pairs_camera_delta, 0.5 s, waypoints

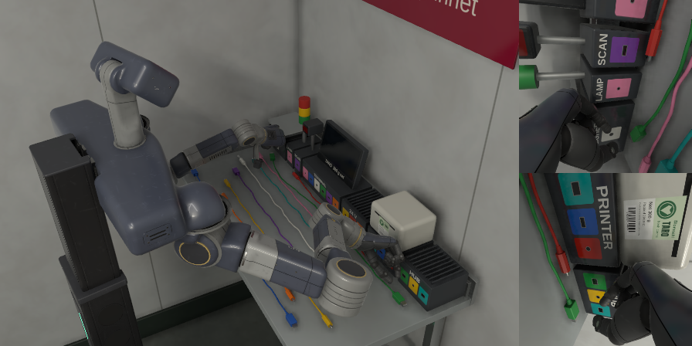R 344 265 1385, 44 90 -8, 83 -36 42, 5, tips 15 32 124, 15 61 125, 6 44 74, -10 40 66, -21 39 60. L 44 -95 1929, -10 19 98, -98 17 -14, 5, tips 15 -33 124, 15 -61 125, 6 -44 74, -10 -40 66, -21 -39 59. Base. Camera 1091, -5 -82 -57

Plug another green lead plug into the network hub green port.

R: position x=+6 y=+27 z=+27 rotation rx=-0.1 ry=-0.5 rz=-0.2 grip=+1 thumb thumb_x=+0 thumb_y=+0 thumb_z=+0 index index_x=+0 index_y=+0 index_z=+0 middle middle_x=+0 middle_y=+0 middle_z=+1 ring ring_x=+0 ring_y=+0 ring_z=+0 little little_x=+0 little_y=+0 little_z=+0 | L: position x=+7 y=+31 z=+19 rotation rx=-0.2 ry=+4.8 rz=+3.2 grip=-1 thumb thumb_x=+0 thumb_y=+0 thumb_z=+0 index index_x=+0 index_y=+0 index_z=-1 middle middle_x=+0 middle_y=+0 middle_z=+0 ring ring_x=+0 ring_y=+0 ring_z=+1 little little_x=+0 little_y=+0 little_z=+0 | base forward=+0 left=+0 turn_left=+0.0
